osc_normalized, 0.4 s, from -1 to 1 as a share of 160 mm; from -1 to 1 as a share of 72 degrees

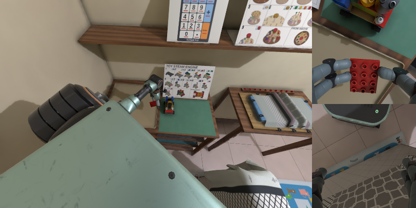R 103 -331 688, 0 0 -100, 97 26 0, 126, tips 0 -75 146, 12 74 147, -12 74 147. L 474 407 936, -1 -1 -100, -48 -88 1, 40, tips 0 30 130, 12 -27 131, -12 -27 131. Base. Head 44 56. Camera 103 50 1685, 40 39 -83, 69 -72 0

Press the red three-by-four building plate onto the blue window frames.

[0.003, -0.001, -0.001, 0.000, 0.000, 0.000, -1.00, 0.000, 0.000, 0.000, 0.000, 0.000, 0.000, 0.000, 0.000, 0.000, 0.249, -0.103, 0.000, -0.003, -0.006, -0.060, 0.59, 0.000, 0.000, 0.000, 0.000, 0.000, 0.000, 0.000, 0.000, 0.000, 0.000, 0.000, 0.000, 0.000, 0.000]
